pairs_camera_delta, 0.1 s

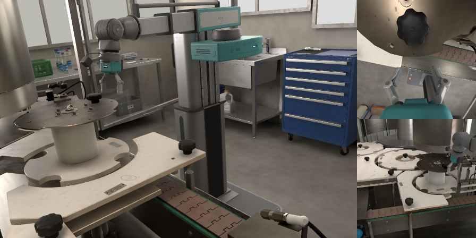R -217 -86 999, 0 98 19, -82 -11 56, 61. Camera 371, -8 -95 -32

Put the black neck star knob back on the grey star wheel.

position x=-11 y=+9 z=-18 rotation rx=+3.4 ry=+0.6 rz=-2.6
